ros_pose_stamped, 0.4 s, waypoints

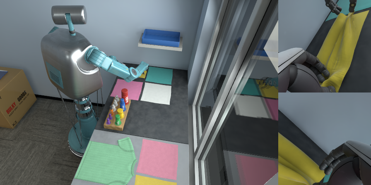R 631 -166 43, 20 12 -97, 84 49 23, 30, tips 15 25 124, 21 69 125, 4 69 125. L 491 -4 15, 1 0 -100, -100 0 -1, 21, tips 15 -33 124, 21 -71 125, 4 -68 125. Base. Camera -591 -1135 1193, 56 47 -68, 66 -75 2
right_pose: {position: {x: 0.6308, y: -0.1664, z: 0.0426}, orientation: {x: 0.492, y: 0.863, z: 0.101, w: 0.057}}
right_gripper: {position: 0.0296}
right_thumb: {thumb_x: 0.0152, thumb_y: 0.0246, thumb_z: 0.1244}
right_index: {index_x: 0.0208, index_y: 0.0690, index_z: 0.1249}
right_middle: {middle_x: 0.0037, middle_y: 0.0693, middle_z: 0.1253}
left_pose: {position: {x: 0.4906, y: -0.0043, z: 0.0153}, orientation: {x: -0.708, y: 0.706, z: -0.002, w: 0.003}}
left_gripper: {position: 0.0210}
left_thumb: {thumb_x: 0.0155, thumb_y: -0.0331, thumb_z: 0.1238}
left_index: {index_x: 0.0210, index_y: -0.0707, index_z: 0.1248}
left_middle: {middle_x: 0.0042, middle_y: -0.0675, middle_z: 0.1247}
base: {forward: 0.0000, left: 0.0000, turn_left: 0.000}

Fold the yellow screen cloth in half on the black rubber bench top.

right_pose: {position: {x: 0.6349, y: -0.1649, z: 0.0492}, orientation: {x: 0.488, y: 0.855, z: 0.151, w: 0.087}}
right_gripper: {position: 0.0297}
right_thumb: {thumb_x: 0.0151, thumb_y: 0.0246, thumb_z: 0.1244}
right_index: {index_x: 0.0213, index_y: 0.0697, index_z: 0.1250}
left_pose: {position: {x: 0.4899, y: -0.0043, z: 0.0132}, orientation: {x: -0.708, y: 0.706, z: -0.001, w: 0.002}}
left_gripper: {position: 0.0240}
left_thumb: {thumb_x: 0.0155, thumb_y: -0.0303, thumb_z: 0.1245}
left_index: {index_x: 0.0210, index_y: -0.0716, index_z: 0.1250}
left_middle: {middle_x: 0.0042, middle_y: -0.0674, middle_z: 0.1248}
base: {forward: 0.0001, left: 0.0000, turn_left: 0.000}
